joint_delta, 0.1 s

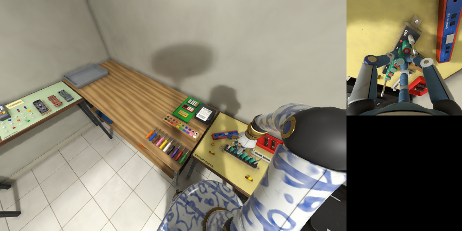R joints -24 24 -17 119 9 38 2, 457 56 861, 3 -2 -100, 100 -1 3, 11, tips 0 -23 147, 8 4 147, -8 4 146. Torso joints 486. Base. Camera 2 196 1505, 51 38 -77, 59 -81 0

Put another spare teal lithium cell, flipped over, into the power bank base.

R513522508482510515488489t500513494i494491495m506492495 B500500500
